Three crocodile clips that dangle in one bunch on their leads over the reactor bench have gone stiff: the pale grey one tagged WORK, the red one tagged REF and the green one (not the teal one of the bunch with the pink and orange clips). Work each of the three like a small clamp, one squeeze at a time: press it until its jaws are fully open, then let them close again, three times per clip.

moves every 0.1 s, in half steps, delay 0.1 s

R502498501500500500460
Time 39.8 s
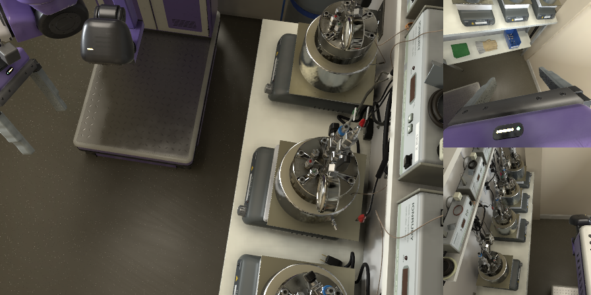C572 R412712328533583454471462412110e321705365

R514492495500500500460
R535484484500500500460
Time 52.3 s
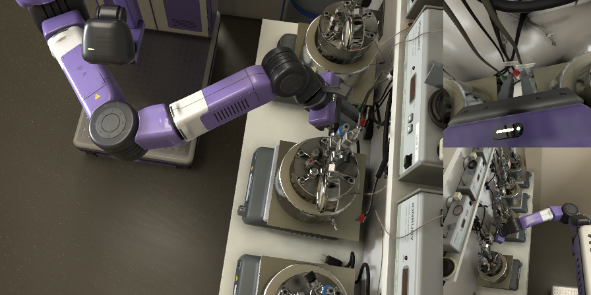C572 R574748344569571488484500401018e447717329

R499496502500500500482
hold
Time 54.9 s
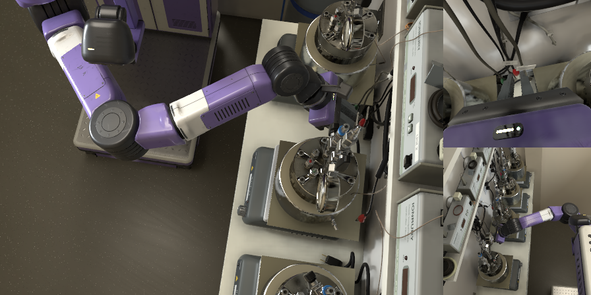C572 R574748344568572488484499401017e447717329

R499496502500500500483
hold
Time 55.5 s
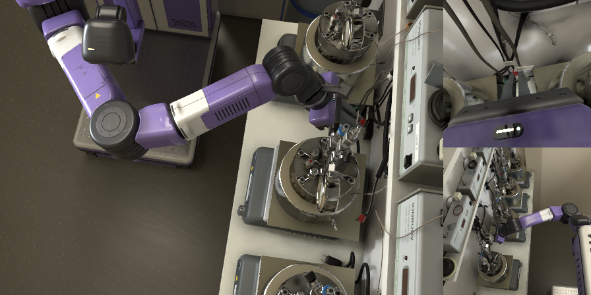C572 R574748344568572488484499401008e447717329

R497496500500500500510
R497496500500500500509
hold
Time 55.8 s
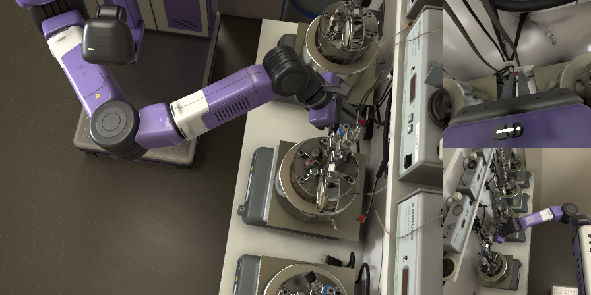C572 R574748344568572488484499401017e447717329

hold
hold
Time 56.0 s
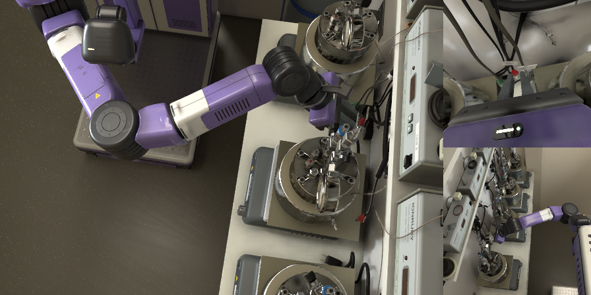C572 R574748344568572488484499401017e447717329

hold
hold
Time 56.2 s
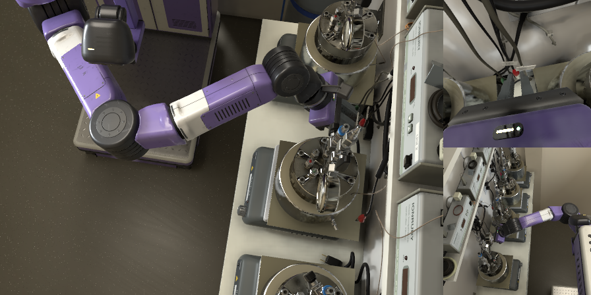C572 R574748344568572488484499401017e447717329

hold
R498496503500500497483
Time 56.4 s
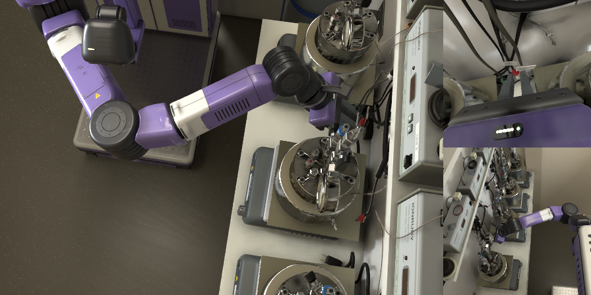C572 R574748344568572488484499401017e447717329

hold
R497496500500500500500
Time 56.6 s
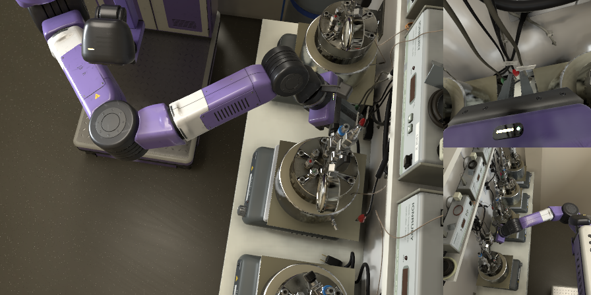C572 R574748344569572488484500401008e447717329

hold
hold
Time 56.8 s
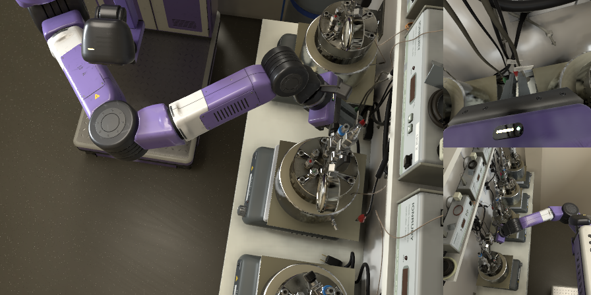C572 R574748344569572488484500401008e447717329

hold
hold
R499498502500500500510
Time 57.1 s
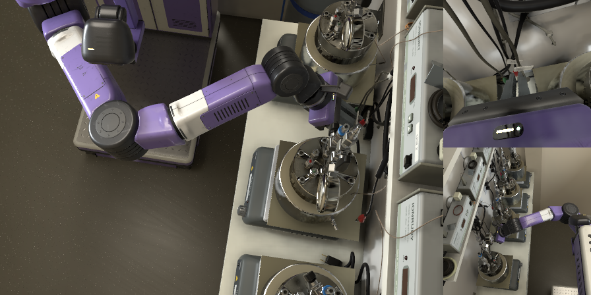C572 R574748344569572488484500401008e447717329

R499498502500500500509
hold
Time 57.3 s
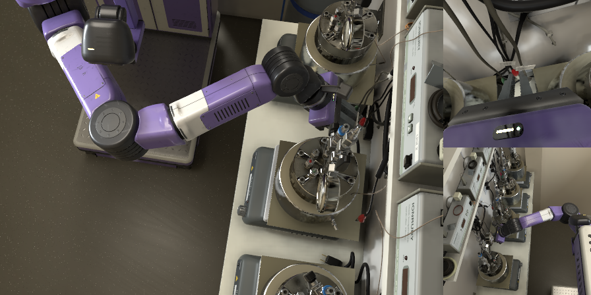C572 R574748344568572488484500401018e447717329

hold
R494496501
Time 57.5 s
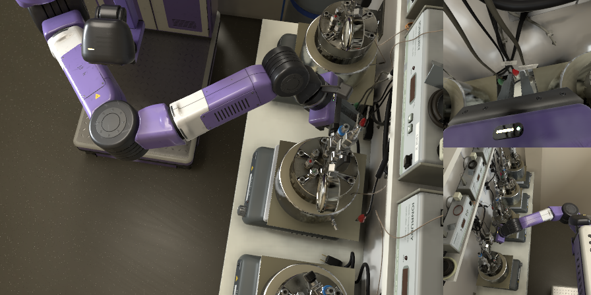C572 R574748344568572488484500401017e447717329

R490496497
R486498495501500498500
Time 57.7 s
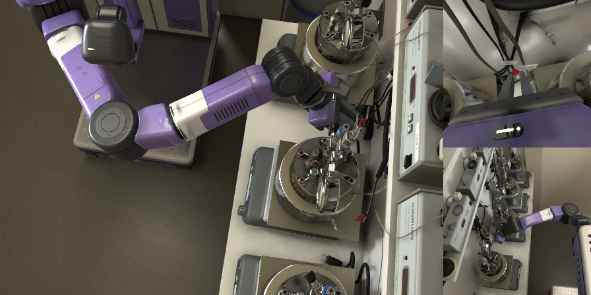C572 R573748344568572488484500401017e446717329

R484502495
R480504497
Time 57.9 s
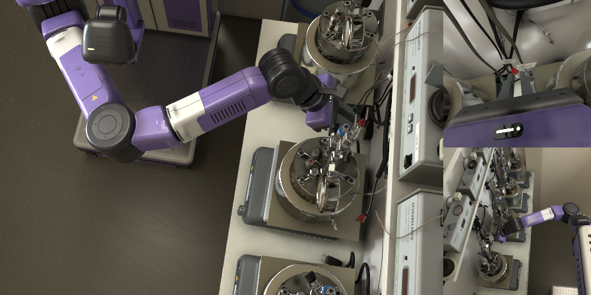C572 R572748343569572489484500401017e445718328

R474504501
R479504512
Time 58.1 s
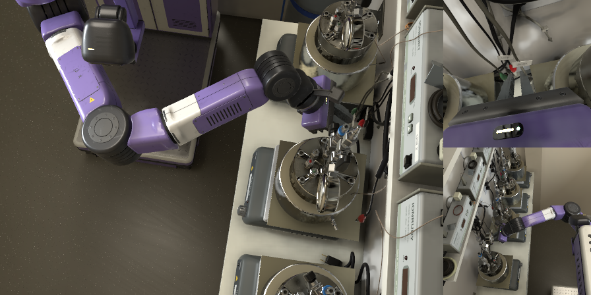C572 R569749343569572489484500401017e442718327

R490502527
R496496535
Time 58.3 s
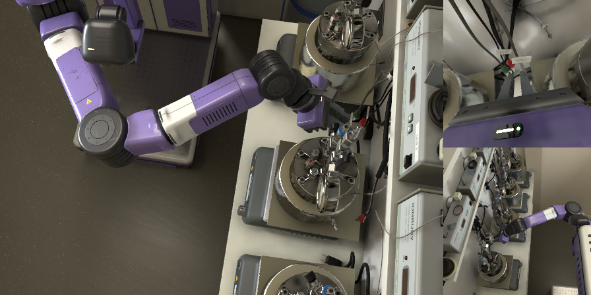C572 R568750345569572489484500401017e442718326

R497490533
R498484523
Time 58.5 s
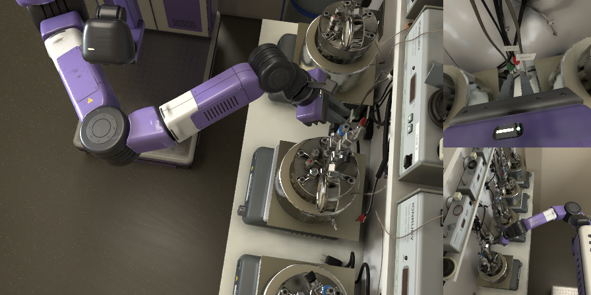C572 R568749349569572489483500401017e443717327

R498478513
R498480506
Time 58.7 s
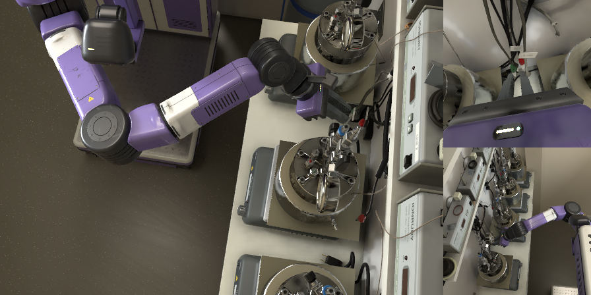C572 R568747350569572489484500401017e443716327

hold
hold
